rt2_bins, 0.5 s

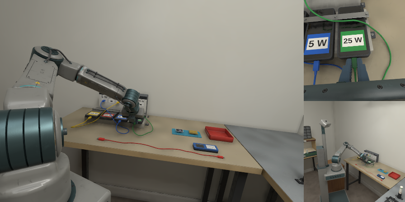R 632 76 54, 61 21 -76, 32 -95 0, 11. Base. Camera -110 -335 401, 89 38 -25, 41 -91 9

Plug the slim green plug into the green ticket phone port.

0 118 124 128 128 128 128 255 129 128 128
